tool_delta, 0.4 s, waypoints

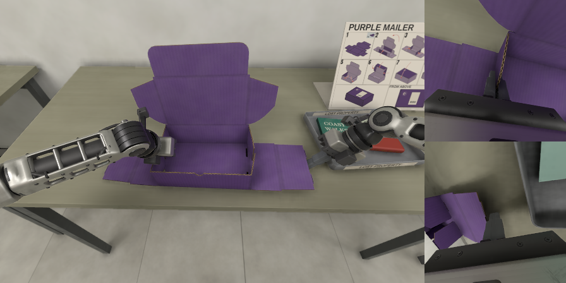R 292 490 329, -51 86 5, 86 51 -7, 0. L -145 488 372, 11 86 50, 99 -8 -8, 3. Base. Head 0 50. Camera 515, 0 76 65, 100 0 0

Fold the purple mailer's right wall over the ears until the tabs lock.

R502456473523500500517 L495501507498500500498 B500500500
